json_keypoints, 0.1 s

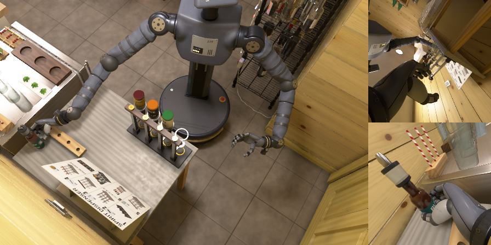R 673 -716 66, 91 -26 -34, -27 -96 0, 41, tips 16 19 124, 21 75 125, 4 75 125, -12 73 122, -28 71 110. L 518 271 48, 79 -55 28, 57 82 3, 58, tips 15 -10 124, 21 -83 125, 4 -83 125, -12 -83 121, -27 -86 109. Base. Camera 1079 31 1463, -42 -4 -91, -19 98 4
{"right": {"points": [564.6, -685.7, 106.3, 681.5, -686.9, 65.4, 664.9, -745.9, 65.6], "thumb": [16.1, 18.9, 124.3], "index": [21.0, 75.0, 125.2], "middle": [3.9, 75.3, 125.3], "ring": [-12.2, 72.8, 121.7], "little": [-27.8, 71.2, 109.5]}, "left": {"points": [424.1, 337.3, 14.1, 540.4, 303.5, 49.4, 496.3, 239.2, 47.0], "thumb": [15.2, -10.3, 124.2], "index": [20.9, -83.5, 125.4], "middle": [3.9, -83.3, 125.5], "ring": [-12.3, -83.4, 121.2], "little": [-27.5, -85.5, 109.4]}, "base": [0.0, 0.0, 0.000]}

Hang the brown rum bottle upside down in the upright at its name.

{"right": {"points": [564.7, -685.8, 111.0, 679.7, -694.0, 70.3, 667.0, -739.0, 70.4], "thumb": [18.7, 55.4, 112.2], "index": [20.0, 54.9, 120.2], "middle": [3.9, 63.4, 122.1], "ring": [-12.4, 68.2, 120.9], "little": [-27.7, 71.1, 109.5]}, "left": {"points": [424.1, 337.2, 14.2, 540.4, 303.4, 49.5, 496.3, 239.1, 47.1], "thumb": [15.3, -10.4, 124.3], "middle": [3.9, -84.1, 125.5], "ring": [-12.2, -83.6, 121.2], "little": [-27.4, -85.7, 109.4]}}
